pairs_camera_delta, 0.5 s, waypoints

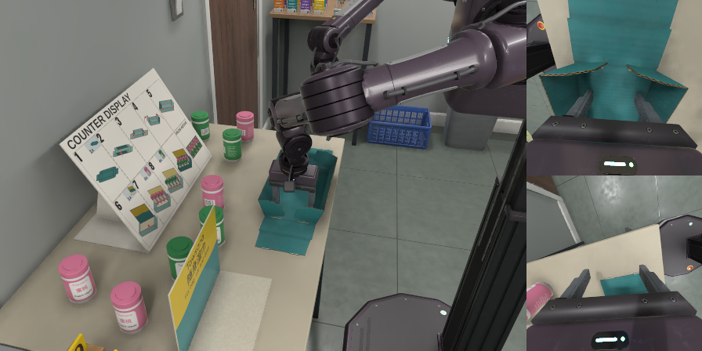R 156 -136 1379, -9 80 59, 90 32 -30, 90. L 77 70 1130, 4 72 69, -97 -14 21, 76. Base. Camera 712, 0 -82 -57

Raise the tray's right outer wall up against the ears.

R: position x=-5 y=+31 z=+4 rotation rx=+0.6 ry=+0.8 rz=+1.4 | L: position x=+0 y=+8 z=+5 rotation rx=+0.7 ry=+0.0 rz=+0.1 | base forward=+0 left=+0 turn_left=+0.0
